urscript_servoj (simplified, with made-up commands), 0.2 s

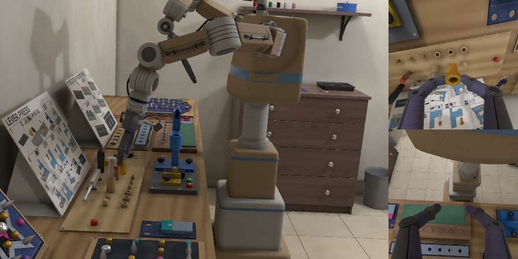R joints 119 2 -111 93 -70 58 89, 256 -80 280, -51 -2 -86, -1 100 -1, 47, tips 0 -33 146, 0 32 146. L joints 103 58 -126 70 -55 9 8, 462 547 126, 24 4 -97, 12 99 7, 26, tips 0 22 145, 0 -21 145. Torso joints 600. Base. Camera 300 1895 562, -3 -97 -24, -100 2 5
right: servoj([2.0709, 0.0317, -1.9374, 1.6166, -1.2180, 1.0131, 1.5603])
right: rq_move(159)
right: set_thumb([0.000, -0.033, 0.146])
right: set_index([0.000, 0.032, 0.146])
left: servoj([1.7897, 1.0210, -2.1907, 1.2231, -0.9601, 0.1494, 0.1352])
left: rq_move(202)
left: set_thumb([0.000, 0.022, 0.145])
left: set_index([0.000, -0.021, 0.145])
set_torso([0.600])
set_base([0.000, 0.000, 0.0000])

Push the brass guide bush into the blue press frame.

right: servoj([2.0622, 0.0307, -1.9393, 1.6171, -1.2140, 1.0036, 1.5628])
right: rq_move(158)
right: set_index([0.000, 0.031, 0.147])
left: servoj([1.8368, 1.0436, -2.1231, 1.3066, -1.1172, 0.1877, -0.1706])
left: rq_move(232)
left: set_thumb([0.000, -0.007, 0.131])
left: set_index([0.000, 0.020, 0.122])
set_torso([0.604])
